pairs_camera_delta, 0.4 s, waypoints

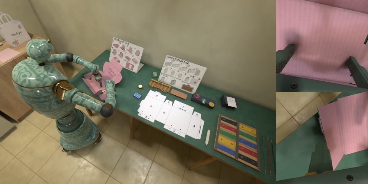R -260 47 1290, -11 54 84, -62 -69 36, 0. L -433 -102 1464, -3 62 78, -60 -64 48, 106. Base. Camera 1109, 3 -62 -78

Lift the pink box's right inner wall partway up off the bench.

R: position x=-25 y=-33 z=+9 rotation rx=+13.0 ry=-8.4 rz=+7.2 | L: position x=-2 y=+7 z=+8 rotation rx=-0.6 ry=+0.0 rz=+0.0 | base forward=+0 left=+0 turn_left=+0.0
